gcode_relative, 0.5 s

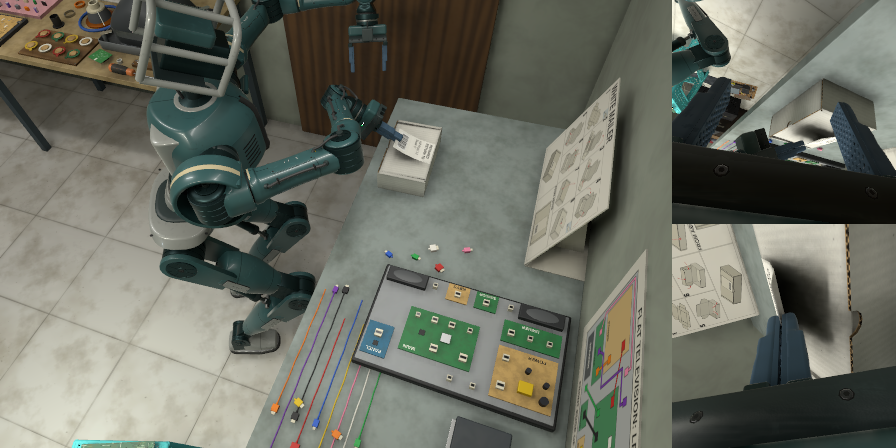R 513 73 825, 79 -36 -50, -45 20 -87, 0. L 469 336 871, -6 -53 -85, 99 -13 0, 85. Base. Camera 305 -946 1876, 0 58 -81, 99 -11 -7

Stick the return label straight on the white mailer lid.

T1 G91 G1 X-5.1 Y2.7 Z-20.6 A0.4 B0.2 C-0.1 S22.0
